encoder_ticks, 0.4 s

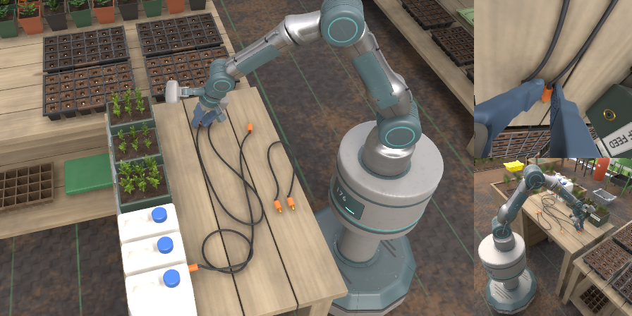R joints 38 28 103 -12 27 73, 514 -409 876, 24 -31 -92, 94 -15 30, 17. Torso joints 53. Base. Camera 966 598 1973, -34 -56 -76, -86 52 0
2481,2365,3216,1908,2358,2883,17,53,0,0,2048

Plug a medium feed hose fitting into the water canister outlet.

2481,2368,3216,1907,2356,2883,0,53,0,0,2048
